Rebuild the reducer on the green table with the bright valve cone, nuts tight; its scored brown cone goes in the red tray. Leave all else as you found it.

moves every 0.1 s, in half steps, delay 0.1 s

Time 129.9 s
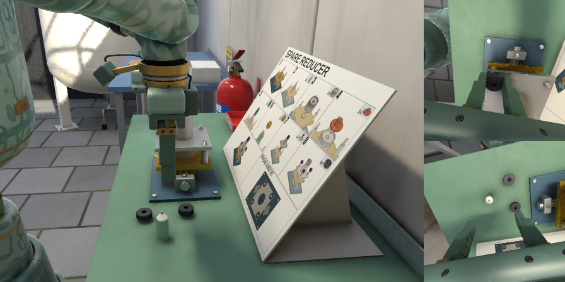C523 R482562369500600501483499598064e459487303 L472568427500600500600500500026e441514492

hold
hold
L498498501500450500500
L498498501500400500500
L498498501500376500500
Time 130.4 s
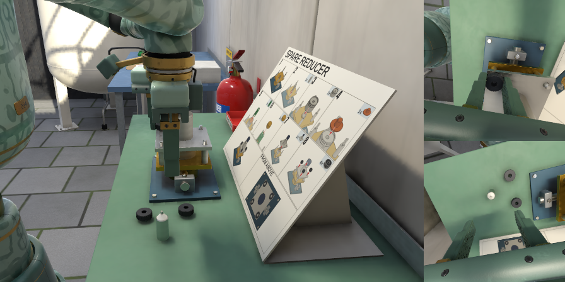C523 R484559368500600501486499599064e458487302 L472568427500600500600500502026e441513493

L498498501500374500500
L498498501500374500500
L498498501500374500500
L498498501500376500500
L498498501497376499500e503488503
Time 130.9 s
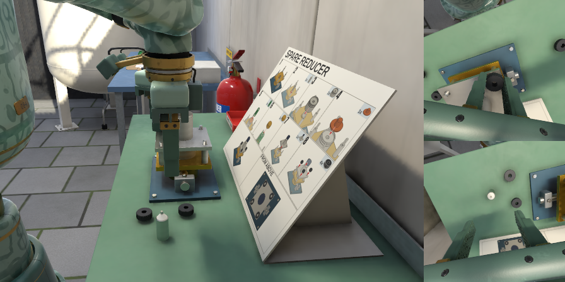C523 R484559368500600500485500599064e458487302 L472568427500600500533500594026e443508493

L498498501497374499500
L498498501500374500500
L498498501500374500500
L498498501500376500500
L498498501498376501500
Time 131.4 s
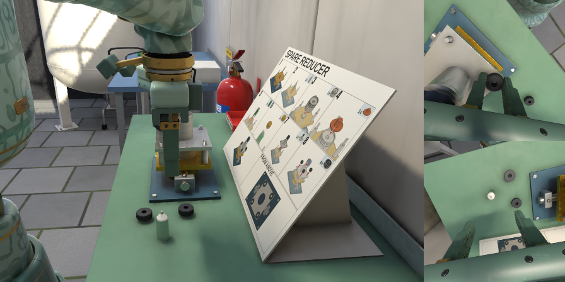C523 R484559368500600500485500599064e458487302 L472568427500600500429500570026e445504494

L498498501498374501500
L498498501500374500500
L498498501500374500500e506486498
L498498501500376500500
L497498499500376500500
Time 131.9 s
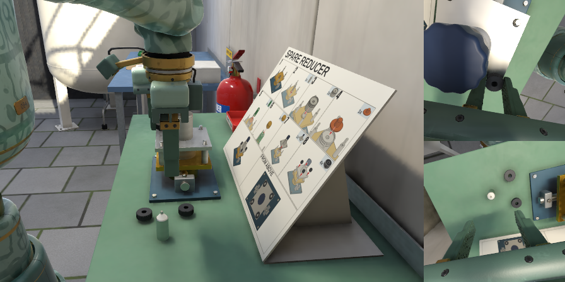C523 R484559368500600500485500599064e459487302 L472568427500600500403500477026e446499494

L497498499500374500500
L497498499500374500500
L497498499500376500500
L497498499500376500500
L497498499500374500500
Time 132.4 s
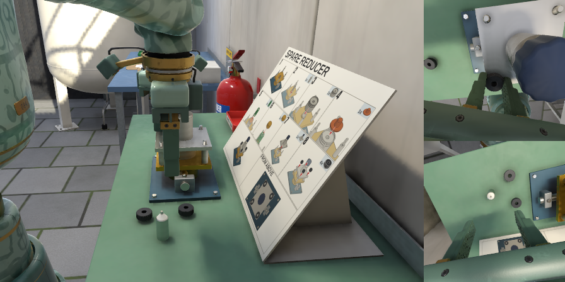C523 R484559368500600500485500599064e459487302 L472568427500600500489500401026e448494493

L497498499500382500510
L497498499500424500500e500494500
hold
L500498500499496498500
L500498500499508498500
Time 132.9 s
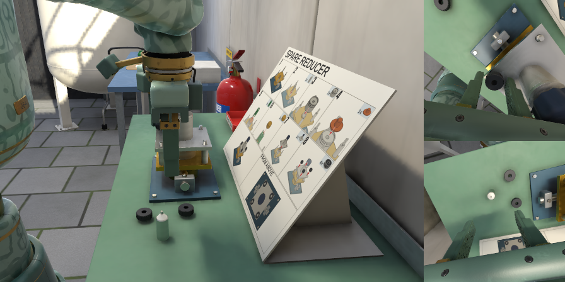C523 R484559368500600500486500599064e458487302 L472567427500600501563501422036e448491492

L500498500500550500500
L500500500500596500500
L498500501500620500500
L498500501502624499500
L498500501502626499500
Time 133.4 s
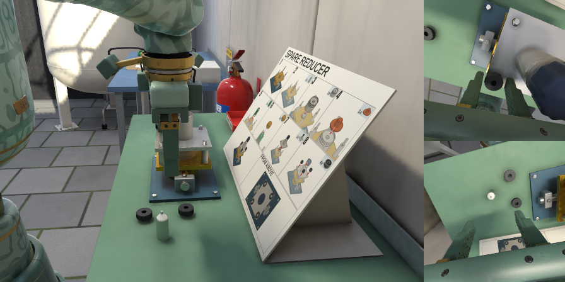C523 R484559368500600500485500599064e458487302 L472567427500600500511500401036e448493493

L500498500500626500500
L500500500500624500500
L500500500500624500500
L498500501502626499500
L500498500502626499500
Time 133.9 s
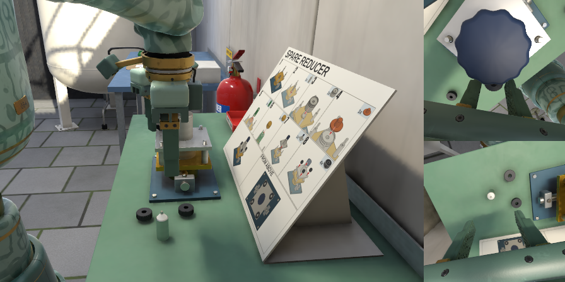C523 R484559368500600500485500599064e458487302 L472567427500600499422500437036e446498493

L498500501502624499500e494524500
L500500500500624500500
L498500501500626500500
L500498500500626500500
L498500501500624500500
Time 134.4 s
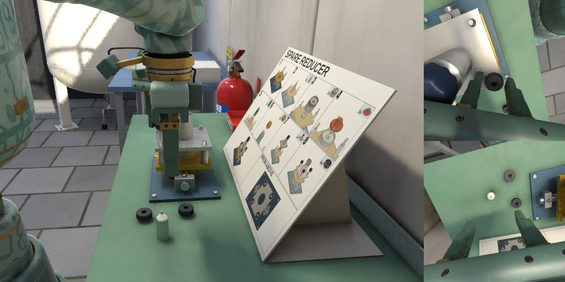C523 R484559368500600500485500599064e458487302 L472567427500600500415500553036e445503494

L500500500500624500500
L500500500499626498500
L500498500499626498500
L498498501502624499500
L498500501502624499500
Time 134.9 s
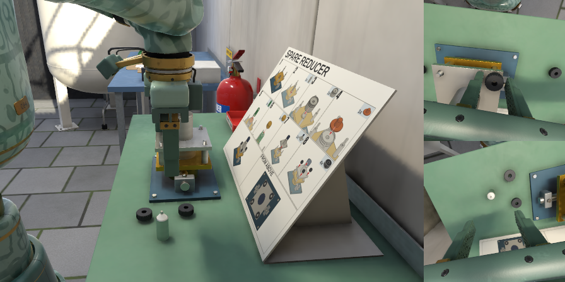C523 R484559368500600500485500599064e458487302 L472567427500600500512500599036e443507494

L499500498500626500500e490524497
L498500501500626500500
L498500501500624500500
L498500501500616500500
L500498500500576500500
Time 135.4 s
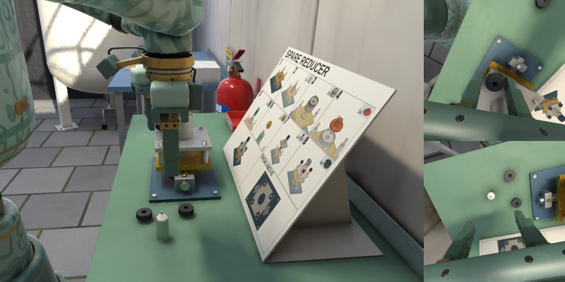C523 R484559368500600500485500599064e458487302 L472567427500600500594500533036e441512493

hold
hold
hold
L497500499500500500465
hold
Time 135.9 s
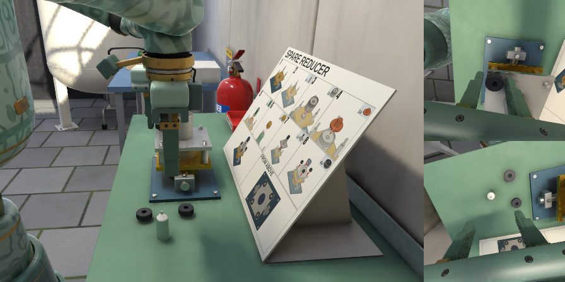C523 R484559368500600500485500599064e458487302 L472567427500600500600500500036e441513493

hold
L497500499
L497500499500472500500
L497500499500426500500
L497500499500390500500
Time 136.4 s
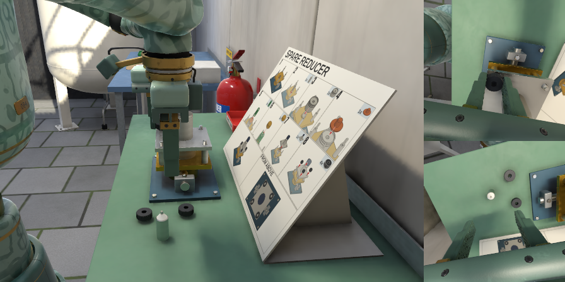C523 R484559368500600500485500599064e458487302 L472567427500600500599500513025e441513493

L497500499498376501500
L497500499498374501500
L499500498500374500500e504490500
L499500498500374500500
L500500500500376500500
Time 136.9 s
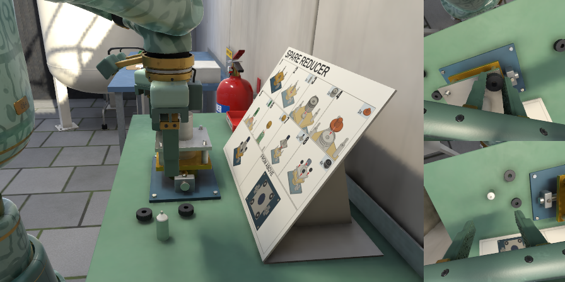C523 R484559368500600500485500599064e458487302 L472567427500600500533500594025e443509493

L500498500498376501500
L500498500498374501500
L500498500499374498500
L500498500499376498500
L500498500500376500500
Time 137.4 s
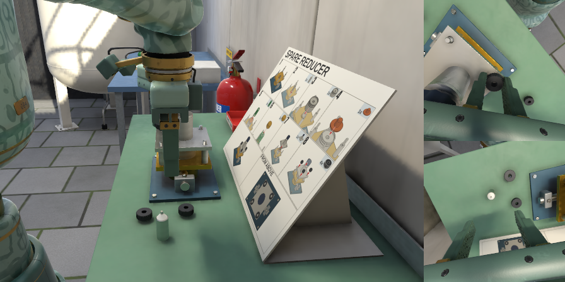C523 R484559368500600500485500599064e458487302 L472567427500600500429500571025e445504494

L498498501500374500500
L498498501500374500500
L498498501500374500500
L498498501499376498500e503488501
L498498501499376498500
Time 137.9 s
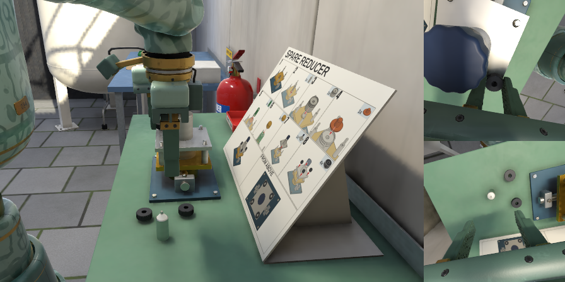C523 R484559368500600500485500599064e458487302 L472567427500600500403500477025e446499493

L498498501500374500500
L498498501500374500500
L497498499498374501500
L497498499498374501500
L496498500498376501500
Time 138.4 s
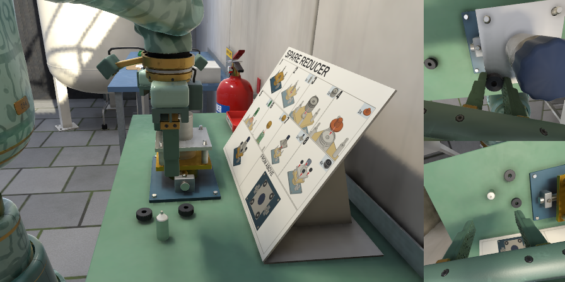C523 R484559368500600500485500599064e458487302 L472567427500600500489501401025e448494493

L497498499498376501500
L497498499498402501510
L497498499500448500500
hold
hold
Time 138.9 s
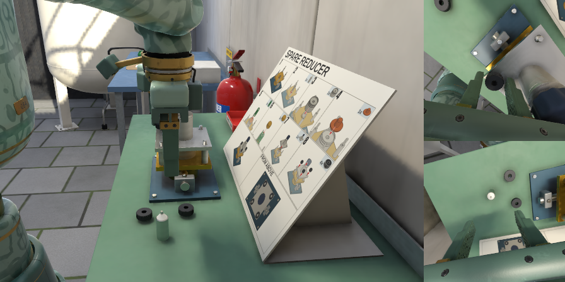C523 R484559368500600500485500599064e458487302 L472567427500600501563501422035e449490492

L500500500497528499500
L498500501500576500500
L498500501500612500500
L499498498500624500500
L500498500500624500500
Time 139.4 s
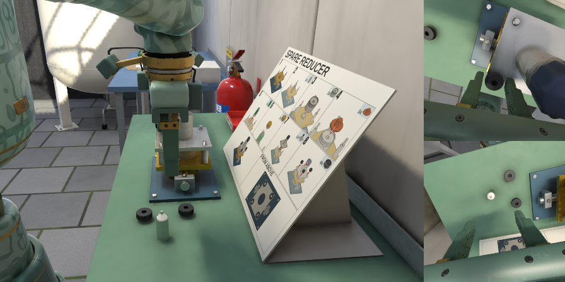C523 R484559368500600500485500599064e458487302 L472567427500600500511500401035e448492492

L498500501500624500500e493526505
L499500503502626499500
L498500501502626499500
L500498500500626500500
L499500498500624500500
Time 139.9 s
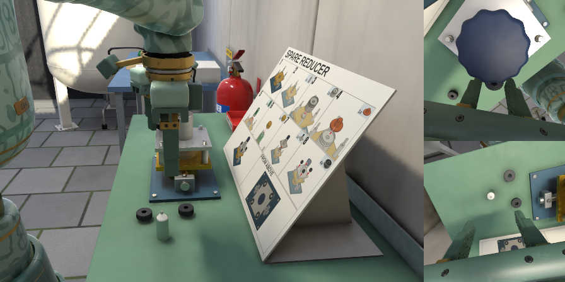C523 R484559368500600500485500599064e458487302 L472567427500600500415500447035e447497493

L500500500500624500500
L498500501500624500500
L498500501500626500500
L498500501499626498500
L500500500499624498500
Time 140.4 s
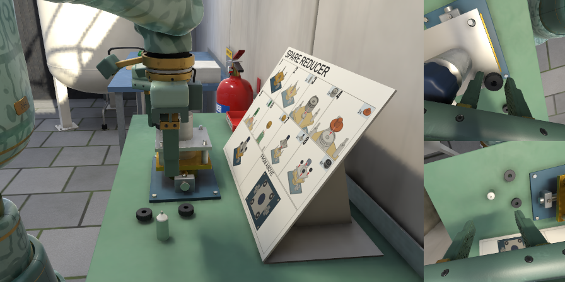C523 R484559368500600500485500599064e458487302 L472567427499600500415500553035e445502494

L500500500502624499500e491524499
L500498500502626499500
L497500499500626500500
L498500501500624500500
L500500500500624500500
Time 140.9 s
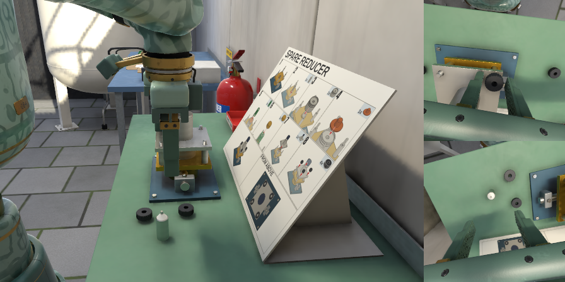C523 R484559368500600500485500599064e458487302 L472567427499600500500500600035e443507493

L500498500500626500500
L500500500500626500500
L498500501499624498500
L498500501499624498500
L498498501500598500500
